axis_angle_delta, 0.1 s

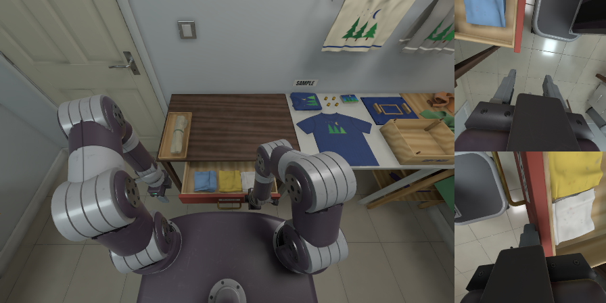R 293 -117 732, 22 7 -97, 98 -1 22, 0. L 276 264 884, -8 -5 -100, -100 0 8, 55. Base. Head 0 57. Camera 10 1 1638, 54 0 -84, 0 -100 0

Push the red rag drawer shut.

right position: 2.1 -0.1 -0.2; rotation: 0.13 -0.99 -0.09 3.6; gripper: 0.1
left position: 0.0 0.0 0.0; rotation: -0.08 0.99 -0.07 0.1
base: 0.0 0.0 0.0
